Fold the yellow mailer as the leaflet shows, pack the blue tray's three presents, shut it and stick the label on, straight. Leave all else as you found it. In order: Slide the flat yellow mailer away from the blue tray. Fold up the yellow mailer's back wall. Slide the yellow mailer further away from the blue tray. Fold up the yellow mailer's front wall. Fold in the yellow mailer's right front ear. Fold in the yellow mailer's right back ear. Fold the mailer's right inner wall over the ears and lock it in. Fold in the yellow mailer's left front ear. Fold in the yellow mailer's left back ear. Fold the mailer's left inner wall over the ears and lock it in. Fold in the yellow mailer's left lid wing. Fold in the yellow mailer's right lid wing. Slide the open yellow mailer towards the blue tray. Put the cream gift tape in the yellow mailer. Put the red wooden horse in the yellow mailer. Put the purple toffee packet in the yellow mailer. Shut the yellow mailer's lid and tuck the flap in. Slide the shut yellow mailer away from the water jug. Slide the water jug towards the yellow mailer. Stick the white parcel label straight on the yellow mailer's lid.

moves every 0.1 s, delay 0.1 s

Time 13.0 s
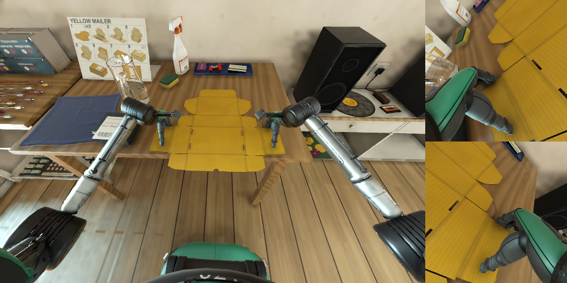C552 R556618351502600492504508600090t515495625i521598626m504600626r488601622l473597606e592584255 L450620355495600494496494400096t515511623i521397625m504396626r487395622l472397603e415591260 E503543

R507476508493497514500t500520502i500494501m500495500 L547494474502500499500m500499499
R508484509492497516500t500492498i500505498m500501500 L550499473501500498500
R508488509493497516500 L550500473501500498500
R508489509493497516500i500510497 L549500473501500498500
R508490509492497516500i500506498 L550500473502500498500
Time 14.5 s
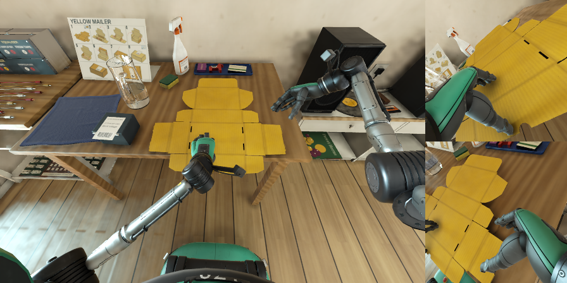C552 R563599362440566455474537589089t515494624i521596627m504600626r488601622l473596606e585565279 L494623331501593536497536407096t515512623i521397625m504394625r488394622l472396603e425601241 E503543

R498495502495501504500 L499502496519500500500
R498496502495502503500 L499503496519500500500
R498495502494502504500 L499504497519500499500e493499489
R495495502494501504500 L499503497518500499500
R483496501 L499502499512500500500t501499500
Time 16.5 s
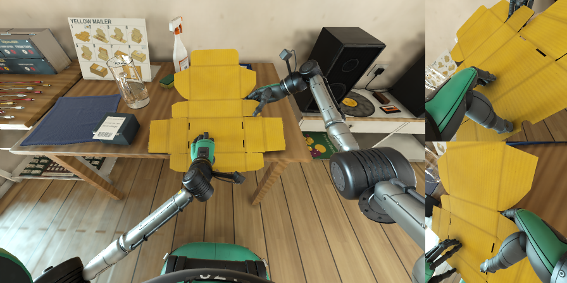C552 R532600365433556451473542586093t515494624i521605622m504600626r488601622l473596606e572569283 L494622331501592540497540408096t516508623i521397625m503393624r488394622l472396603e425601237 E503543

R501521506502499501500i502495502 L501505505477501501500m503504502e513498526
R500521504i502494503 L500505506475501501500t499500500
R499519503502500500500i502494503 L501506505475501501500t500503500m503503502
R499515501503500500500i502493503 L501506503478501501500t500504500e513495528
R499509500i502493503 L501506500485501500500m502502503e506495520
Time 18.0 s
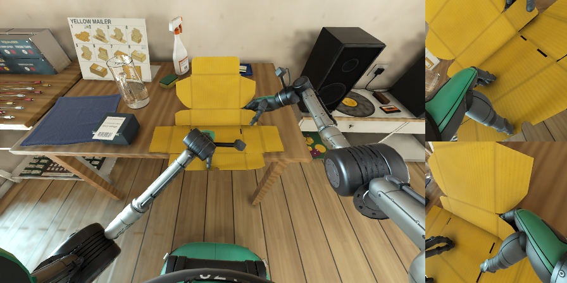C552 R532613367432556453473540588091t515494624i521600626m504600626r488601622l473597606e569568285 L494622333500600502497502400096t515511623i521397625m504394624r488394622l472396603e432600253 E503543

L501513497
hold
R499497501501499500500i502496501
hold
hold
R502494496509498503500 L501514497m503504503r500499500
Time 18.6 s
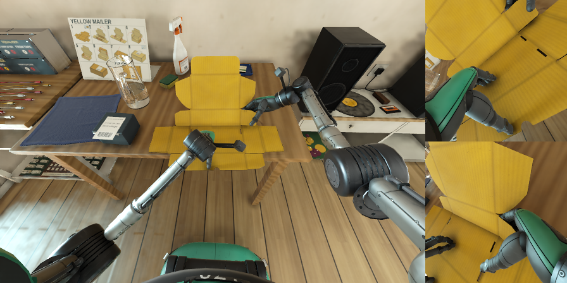C552 R532613366432556453473540587091t515494624i521600626m504600626r488601622l473597606e569568285 L494623333499600503498503400096t515511623i521397625m504394624r488394622l472396603e432600252 E503543

R504491489517497506500 L501516497t500501500i500498499l500499499
R506491480522496507500 L501516497
R505493476522494507500e517533462 Li500497499
R503497475519490503500 Lm503502503
R502501476516486499500i503493501
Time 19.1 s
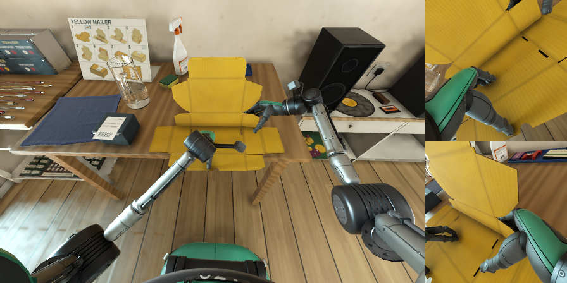C552 R534611359429562466465511593092t515494624i521602625m504600626r488601622l473597606e575583271 L494623333500600503497503400096t514513623i521397625m504395625r487393622l473399604e432600252 E503543

R502507478513484494500 L499515498494501500500m503501503
R502508482509484491500 Lt502499500
R502507490505489493500m500499500 L500516498m502500503
R501504498501496497500i500494502
R499499509496503501500m500498500 Lm502499502
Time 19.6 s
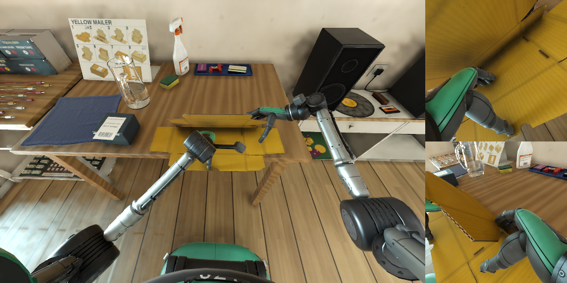C552 R536613350443574464446499584091t515494624i523599625m504601625r488601622l473597606e579586265 L494623333500600504497504400096t515513622i521394624m505395626r487393622l473399604e432600253 E503543

R498496517492509504500i499496501 Lt502499501
R498496524490512504500 Lm502499501
R498498527489512503500i498499500 L498513500
R497502530488511501500i498500500 L490499505495500500500t502498500
R500506531489511499500i499501500 L479485513497499501500m501499501
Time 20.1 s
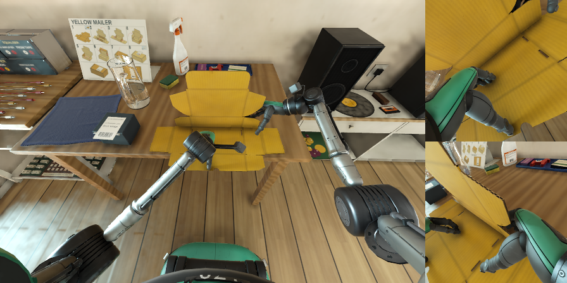C552 R534610359434566464460509591089t515494624i521596626m504600625r488601622l473597606e576583271 L494623333500600503497503400096t516512623i521394624m506395626r487393622l473399604e432600252 E503543

R518503521495508496500i499501500 L464482523497499501500m499499500
R538497507502505493500i500503499 L453487527497500501500t499501500m498500499
R552495499505504491500 L447494528496500502500t498502500
R550497497506503489500 L446496529496500502500m498500499
R537501494506504483500 L446497531497500502500
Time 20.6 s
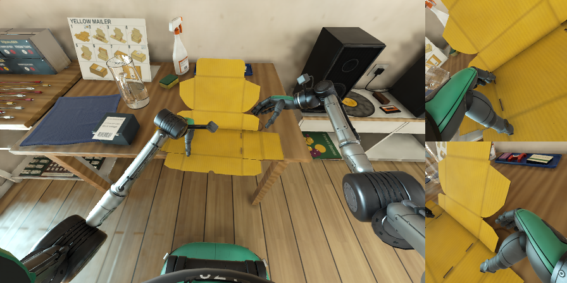C552 R550611365437571470472516595090t515494624i521599625m504600625r488601622l473597606e579576275 L473617344497600498498498400096t515512623i521394624m505394626r487393622l473399604e425596257 E503543

R521505491506505477500 L446499531497500502500
R507507488506506474500 L449503528497499501500
R499508487506506474500 L455507524498499501500
R495509487506507474500 L473507515
R493510487506507474500 L490503506500500501500
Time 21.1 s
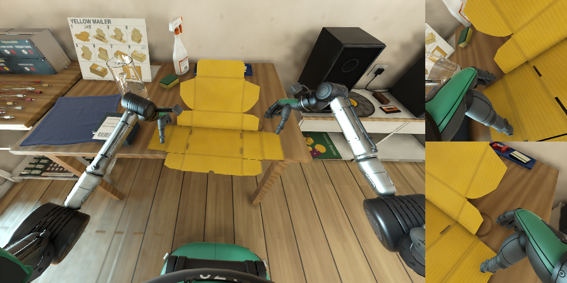C552 R558615361469594484488513598091t515494624i521600625m504600625r488601622l473597606e588581264 L447618358495600493499493400096t515513623i521394624m504394626r487393622l472398604e416590262 E503543

R493511487505506474500
R494511488505506475500
R496506493504504484500 L500500499
hold
hold
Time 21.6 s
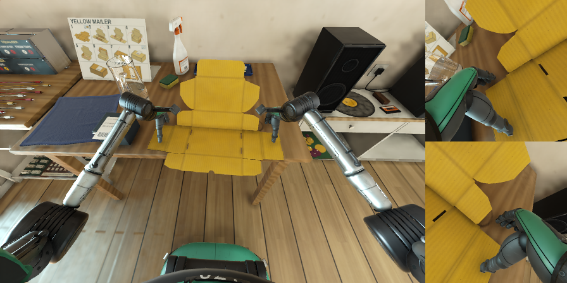C552 R557619356505600494502506600091t515494624i521600625m504600625r488601622l473597606e589584258 L446619359495600493498493400096t515513623i521394624m504394626r487393622l472398604e415590263 E503543

hold
hold
Li501500500m501500500r500508501l500499499
Li502500500r500538496l501518505
Li502500500m502500500r502562471l505549496
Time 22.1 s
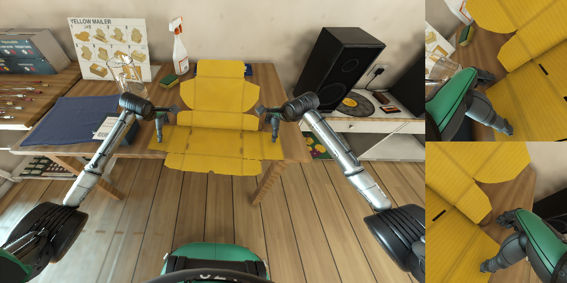C552 R557619356505600493501507600091t515494624i521600625m504600625r488601622l473597606e589584258 L446619359495600493498493400096t515513623i522395624m504394626r487399622l473400605e415590262 E503543

Lr502552450l506560470
R500500500 Lr503525452l504538454
Li501498499
Ll501499483
Ll501500494
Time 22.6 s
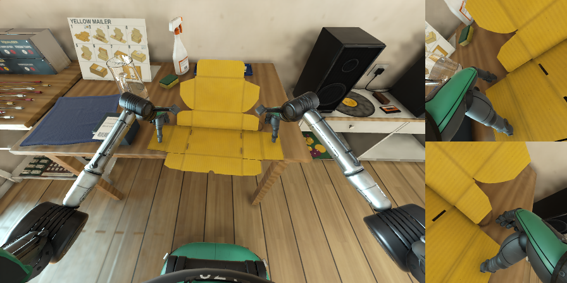C552 R557619356505600493501507600091t515494624i521600625m504600625r488601622l473597606e589584258 L446619359495600493499493400096t515513623i523397625m506394626r490460568l478461564e415590262 E503543

Ri500501500 Lr500500499
Rt500498500i501502500m501501500r500492500l500501500
Rt500496500i502504500m501504500r500464493l501482504 Ll500500499
Rt500495499i503505499m502506500r501446472l505453494
Rt500496499m502505500r503453449l507443467
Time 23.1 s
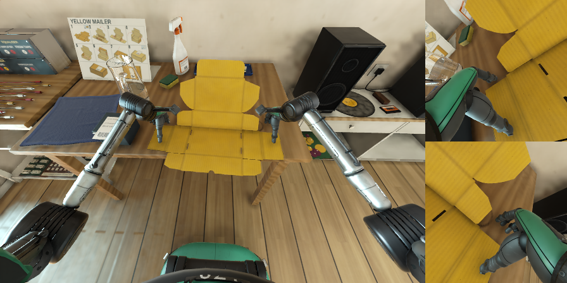C552 R557619356505600493501507600096t515491624i522603625m505602625r488575618l473585609e589584258 L446619359495600493498493400096t515513623i524398626m506394626r490460566l479461560e415590262 E503543

Rm501503500l504465454
Rr501495478l501490463
Rl500502486
Rr500500498l501500497
R498500492500503500500t500501500i500497501r500500496l500500497 L500500502500503500500t500498501i500498500m501501500
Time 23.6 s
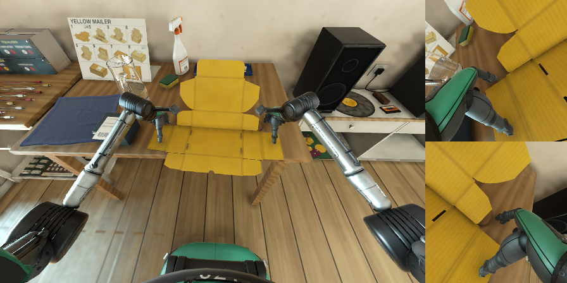C552 R557619356505600493501507600096t515488623i524606624m506606625r490540570l479539562e589584258 L446619359495600493498493400096t515513623i524398626m506394626r490460566l479461560e415590262 E503543

R494501477500508500500t500508502i500494502m500496500l500500497 L498501507500508500500t500492502i500501500m500504500r500500499l500500499
R493501473500509500500t500503501i500498501m500498500 L497501508500509500500t500498501i500499500m500502500l501500500
R496500484m500498500 L498500505t500499500m500502500
Lt500502500
hold
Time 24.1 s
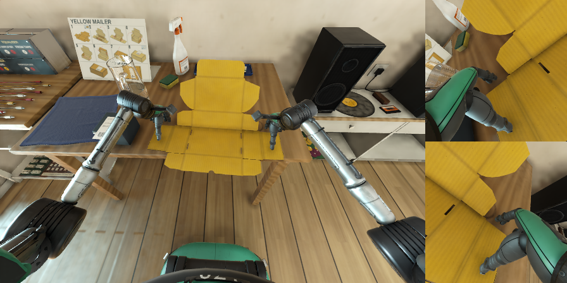C552 R555619348504600493511506599096t515491624i524602625m506604625r490540567l479539560e590587253 L446619362494600493489493401096t515509624i524397625m506397626r490460566l479461559e414589264 E503543

hold
R499504499 L500503500
R499510499 L500510499
R500513499 L500512499
R500508500 L500508500
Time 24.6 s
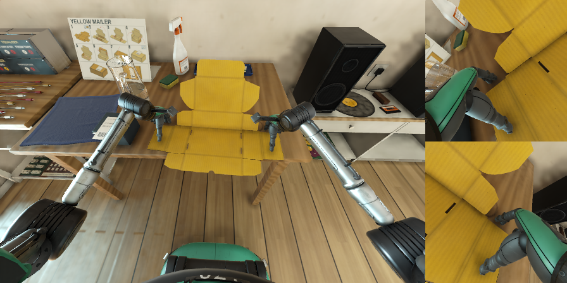C552 R555622348504600493511507599096t515491624i524602625m506603625r490540567l479539560e589587253 L446622361494600493489493401096t515509624i524397625m506397625r490460566l479461559e415589264 E503543

R500503497 L499505495
R499503492499499500500 L498504487499499500500m500499500
R499502490 L498502482499498500500
R499502490499498499500m501496501 L498502482m500504501
R499502493 L499501487498498500500m500505501
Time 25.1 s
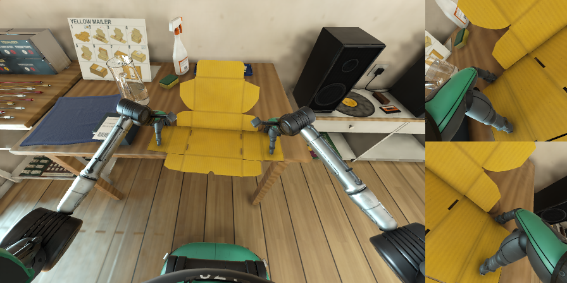C552 R554623345504600494510506599096t515491624i524603625m506606625r490540567l479539560e590588251 L445622357494600495491495401096t515509624i524397625m506393625r490460566l479461559e413590260 E503543

Rm501495501 L499501493498499500500m500505501
Rm500495501 Lm500505501
R500502499m500494501 Lm500505501
Lm500505501
Rm500494501 Lm500505501 B496500500
Lm500505501 B485500500
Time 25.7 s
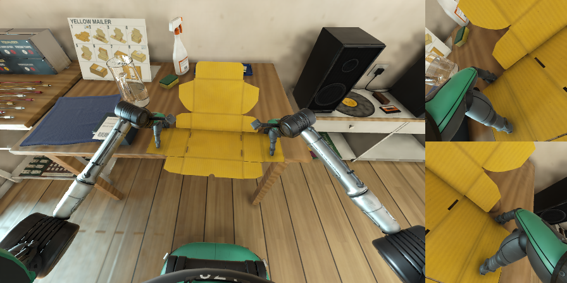C552 R554623344505600494509505599096t515491624i524603625m506604625r490540567l479539560e591588249 L445622355494600495492494401096t515509624i524397625m506396625r490460566l479461559e412591257 E503543

Rm500494501 B474500500
Lm500507501 B471500500
Rm500493501 B481500500
Rm500495501
Rm500501500 Lm500498500
